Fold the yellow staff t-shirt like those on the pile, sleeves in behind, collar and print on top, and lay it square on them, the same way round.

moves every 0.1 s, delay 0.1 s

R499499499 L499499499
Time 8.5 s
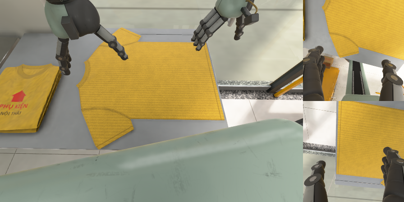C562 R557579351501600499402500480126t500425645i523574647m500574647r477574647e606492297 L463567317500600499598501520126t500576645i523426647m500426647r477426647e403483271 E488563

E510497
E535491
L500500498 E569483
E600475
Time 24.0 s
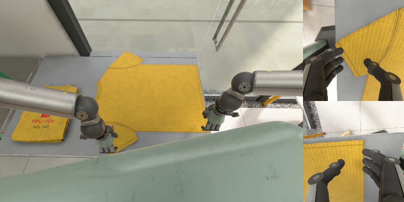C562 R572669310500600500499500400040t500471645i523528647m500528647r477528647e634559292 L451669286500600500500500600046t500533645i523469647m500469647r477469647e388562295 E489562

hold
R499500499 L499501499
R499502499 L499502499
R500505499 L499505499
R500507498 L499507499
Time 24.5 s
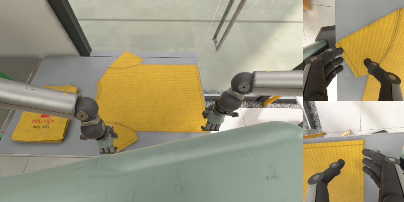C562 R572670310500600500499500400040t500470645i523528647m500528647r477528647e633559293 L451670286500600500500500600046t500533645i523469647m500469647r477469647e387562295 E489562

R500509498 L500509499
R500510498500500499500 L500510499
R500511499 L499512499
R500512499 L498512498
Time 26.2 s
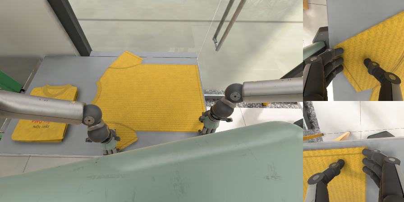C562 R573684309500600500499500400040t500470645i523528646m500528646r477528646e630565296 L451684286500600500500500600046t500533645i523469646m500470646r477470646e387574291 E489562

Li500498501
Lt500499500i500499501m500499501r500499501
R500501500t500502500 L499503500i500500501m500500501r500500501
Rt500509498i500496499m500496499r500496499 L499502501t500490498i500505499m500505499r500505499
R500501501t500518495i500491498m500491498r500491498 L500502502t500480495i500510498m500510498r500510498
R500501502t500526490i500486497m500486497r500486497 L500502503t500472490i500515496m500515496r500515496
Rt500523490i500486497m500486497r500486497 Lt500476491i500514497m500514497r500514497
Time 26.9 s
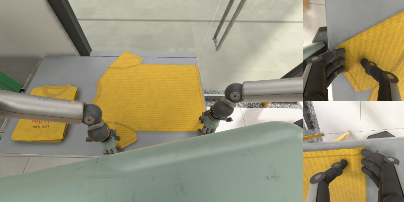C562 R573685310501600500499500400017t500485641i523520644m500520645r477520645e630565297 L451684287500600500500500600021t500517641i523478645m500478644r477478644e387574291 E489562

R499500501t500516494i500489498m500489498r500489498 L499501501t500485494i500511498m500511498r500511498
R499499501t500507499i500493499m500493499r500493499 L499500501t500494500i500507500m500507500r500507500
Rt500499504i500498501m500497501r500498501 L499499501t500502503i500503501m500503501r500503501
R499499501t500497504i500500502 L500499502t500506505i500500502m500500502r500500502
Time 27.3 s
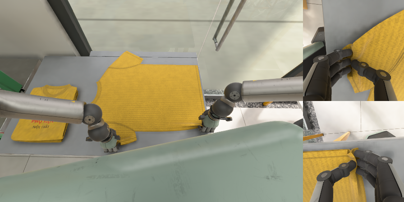C562 R573685311500600500499500400000t500497637i523510643m500513644r477510643e630565297 L451684287500600500500500600000t500504637i523488643m500488643r477488643e387574291 E489562

Rt500494504i500502502m500498500r500501502 L500500502t500506505
R500500501t500495503m500498500 L500500502t500506503i500499501
R500500502t500495503i500501501 Lt500509505i500496502m500496502r500496502
Rt500497502 L499501502t500506503i500497502
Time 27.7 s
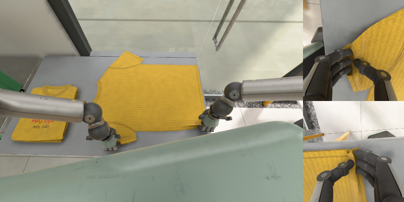C562 R573685312500600500499500400003t500492641i523512645m500512645r477511645e630565297 L451684288500600500500500600006t500511642i523487645m500487645r477487645e387574292 E489562

R499500501t500499501 L499501502t500500501i500499501m500499501r500499501
R500500502t500506498i500496499m500496499r500496499 L499501502t500490496i500505499m500504499r500504499
R500500502t500511495i500493498m500493498r500493498 L499502502t500482492i500510497m500510497r500509497
R499500502t500517490i500489496m500489496r500490496 L500502502t500479489i500512496m500512496r500512496
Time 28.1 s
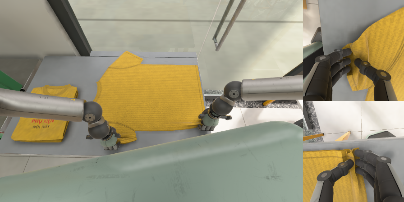C562 R573685312500600500499500400000t500493642i523509644m500511645r477509644e630565297 L451684290500600500500500600000t500506641i523490645m500489645r477489644e387574292 E489562

R499500501t500517490i500490496m500488495r500491496 L500501501t500484491i500510496m500510496
R500500501t500517490m500487495r500493497 L500500501t500488494i500507498m500511497r500507498
R500500501t500516491i500496499 L500500501i500504499m500512496
Rm500485495r500496499 Li500503499m500514495r500503499
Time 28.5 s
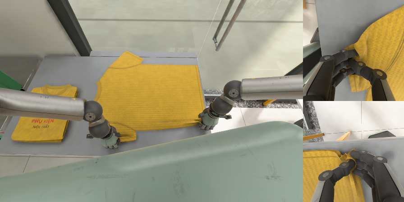C562 R573685313500600500499500400000t500496641i523501642m500513645r477502642e629565298 L451684291500600500500500600000t500498638i523500642m500488646r477499641e388574292 E489562

Rt500516491 L499501500t500489495r500503500
Ri500497499r500496499 Lt500489494i500502500m500515495
Rm500484495 Li500502500m500516495r500502500
Rt500516490i500497499 Lt500489493i500502500m500517494r500502499
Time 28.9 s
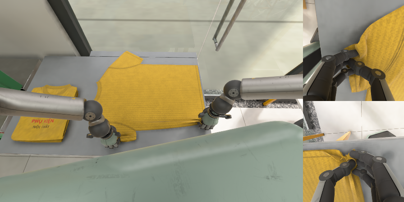C562 R573685313500600500499500400000t500496641i523500642m500513646r477501642e629565298 L451684291500600500500500600000t500497638i523502641m500487646r477501642e387573292 E489562

Rt500517490m500483494r500496498 Lt500489493i500502499r500502499
hold
Lt500489493m500518494
Li500501500
R500500499 Lr500501500
Ri500498499 L500499499
R500498499 L500497499t500488493i500501500r500501500
R500496499m500482494 L500493500
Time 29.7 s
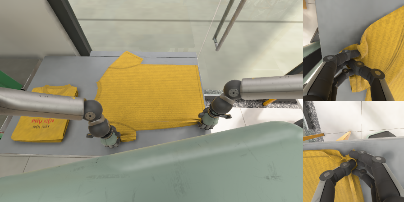C562 R573684313500600500499500400000t500497641i523499642m500514646r477501642e630565298 L451683291500600500500500600000t500496638i523504641m500487647r477503641e388573292 E489562

R500495499r500496499 L499488500i500501500m500519493r500502500
R500494499t500516490i500498499 L500484500t500488492m500520492
R500493500m500481493r500496499 L500481502i500502500
R499491501t500516490i500497499r500496498 L500479504
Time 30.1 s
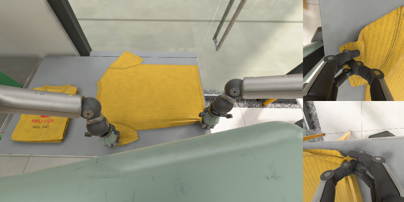C562 R573682314501600500499500400000t500499641i523498641m500515647r477500642e630564297 L451676291500600501500499600000t500496639i523505641m500487648r477505641e387569293 E489562

R499490501m500480492 L500478506t500488492r500501499
R499493501r500496498 L500483505
Ri500499500m500479492 Lm500521492
R500499499 Lt500488492
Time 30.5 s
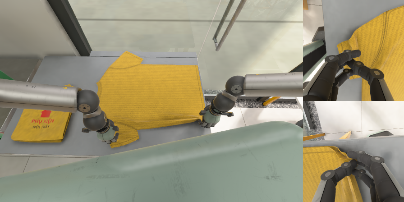C562 R573679314500600500499500400000t500499640i523496641m500515648r477498642e631563296 L451670294500600501500499600000t500495639i523506641m500487648r477506640e386565294 E489562

Lt500492495i500498501m500518494r500498502
R499499499i500499500 Lt500498498i500495502m500514495r500495503
Lt500503501i500493504m500510497r500493504
Lt500508503i500491504m500506498r500491504
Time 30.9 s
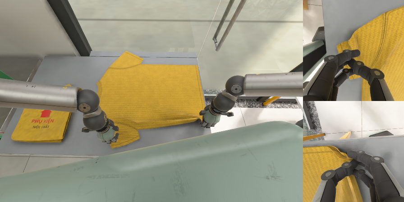C562 R573679314500600500499500400000t500501640i523496641m500515648r477497642e631563296 L451670294500600501500499600000t500497640i523504642m500487648r477503642e386565294 E489562

Rm500478491r500497499 Lt500507503
Ri500499500
Rt500511494
Rm500477491
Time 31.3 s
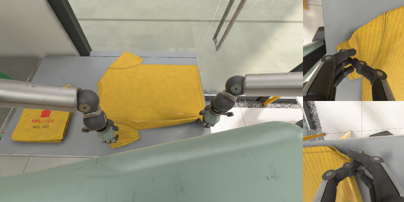C562 R573679314501600500499500400000t500505637i523495641m500515649r477496641e630563296 L451670294500600501500499600000t500504642i523496645m500490648r477496646e386565294 E489562

Ri500499499
Rt500510494i500498500r500498500
Rm500476490
hold
Rt500511493i500499499m500475490r500498499 Lm500504499
Ri500499499 Lm500503499
L500501499t500504501i500497501m500501499r500498501
Rt500512492i500499500m500475489 L500503499t500507501i500495501m500499499r500495501
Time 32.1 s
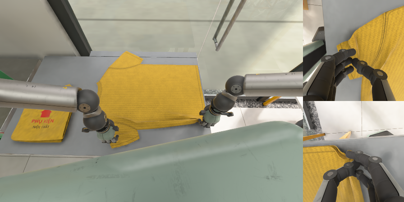C562 R573679314500600500499500400000t500505638i523493640m500515650r477493641e630563296 L451670294500600501500499600000t500505643i523496646m500491648r477495646e386565294 E489562

L500503499499500500500t500511502i500491501m500495500r500492501
L500503499t500506501i500496500m500498500r500496500
Rm500474489 L500503499t500506501i500495500m500496500r500495500
L500503498
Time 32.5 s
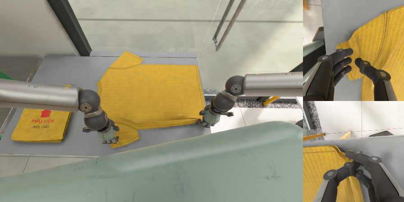C562 R573679314500600500499500400000t500505639i523492640m500515650r477493641e630563296 L452672294500600499500501600008t500513644i523489646m500488647r477489646e387566294 E489562

L500503498t500505500i500494500m500495499r500494500
L499503498499500500500t500502500i500497500m500498499r500497500
L499503499t500505500i500495500m500495500r500495500
Rr500498499 L500503499t500503500i500497500m500497500r500497500
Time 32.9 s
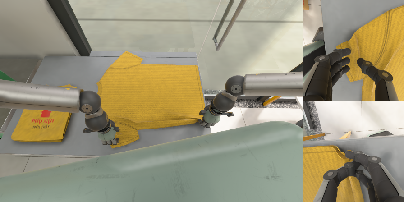C562 R573679314500600500499500400000t500505639i523492640m500515650r477493641e630563297 L452673293500600498500502600015t500517645i523484646m500484646r477484646e387567294 E489562

L500503499t500505500i500494500m500495500r500495500
L500503499499500500500t500503500i500497500m500498500r500497500
L500503499t500505500i500495500m500495500r500495500
L500503499t500503500i500498500m500497500r500497500
